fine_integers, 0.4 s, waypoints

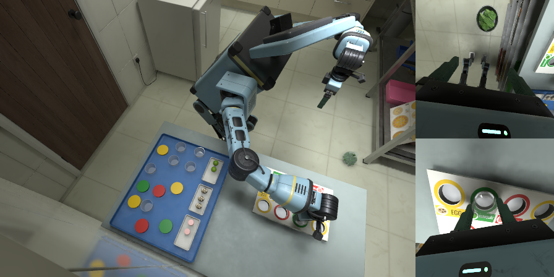R 568 -511 53, -1 0 -100, -84 -55 1, 52. L 431 -23 254, 0 0 -100, 0 -100 0, 110. Base. Camera 314 -857 1009, -26 43 -86, 86 51 0
56771,-51102,5297,27610,-14879,-106,5167,43138,-2298,25415,31412,9,1,11000,0,0,0

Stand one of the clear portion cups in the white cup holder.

56789,-51118,4689,27614,-14878,-98,4967,43129,-2302,25428,31410,10,1,11000,1,-1,0
